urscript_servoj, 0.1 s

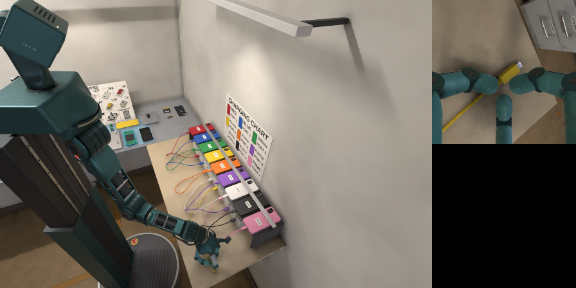R joints 25 7 90 24 -73 90, 474 -187 18, 19 -41 -89, -60 -77 23, 15, tips 0 -16 136, 13 8 136, -14 8 136. Torso joints 791. Base. Camera 445 -524 1016, 5 74 -67, 100 -4 3
servoj([0.4415, 0.1262, 1.5721, 0.4129, -1.2722, 1.5657])
rq_move(229)
set_thumb([0.000, -0.016, 0.136])
set_index([0.013, 0.008, 0.136])
set_middle([-0.014, 0.008, 0.136])
set_torso([0.791])
set_base([0.000, 0.000, 0.0000])

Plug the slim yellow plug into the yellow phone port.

servoj([0.4499, 0.1341, 1.5231, 0.4229, -1.2376, 1.5387])
set_middle([-0.013, 0.008, 0.136])
set_base([0.000, 0.000, -0.0001])
